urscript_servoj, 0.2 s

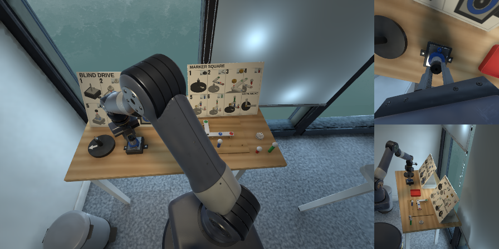R joints -36 45 78 0 57 -166, 471 296 102, 0 1 -100, 37 -93 0, 25. Torso joints 461. Head -14 52. Camera 14 137 719, 60 -15 -79, -24 -97 0
servoj([-0.6207, 0.7893, 1.3539, 0.0046, 0.9891, -2.9008])
rq_move(197)
set_torso([0.461])
set_head([-0.2454, 0.9083])

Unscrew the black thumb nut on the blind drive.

servoj([-0.6220, 0.7860, 1.3598, -0.0038, 0.9825, -2.8860])
rq_move(162)
